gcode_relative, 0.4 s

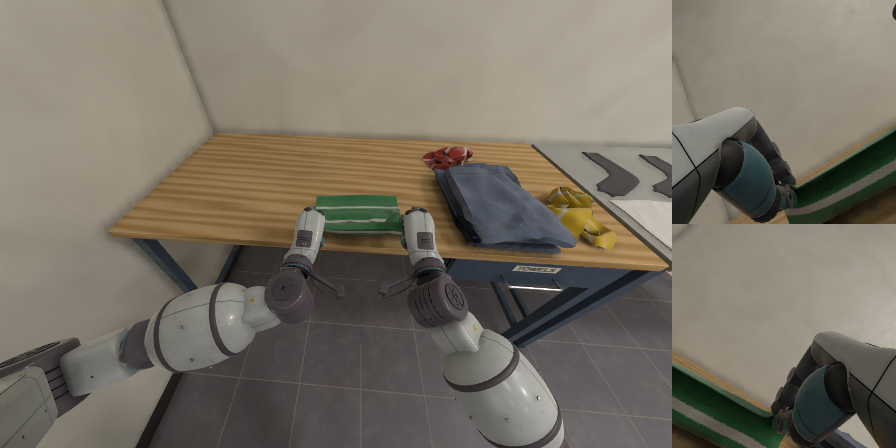R 701 -148 884, 84 0 -55, 55 0 84, 0, tips 19 41 153, 29 54 152, 6 56 153. L 687 96 877, 83 0 -56, -56 0 -83, 0, tips 20 -41 153, 28 -58 153, 7 -55 151. Base. Head 5 45. Camera 236 7 1327, 70 6 -71, 9 -100 0

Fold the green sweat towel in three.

T1 G91 G1 X23.0 Y2.3 Z14.2 A-0.3 B13.1 C-0.4 S0.0
T2 G91 G1 X20.7 Y0.2 Z13.8 A-0.3 B12.9 C-0.3 S0.5
T2 M100 (index) -0.3 1.2 -0.4
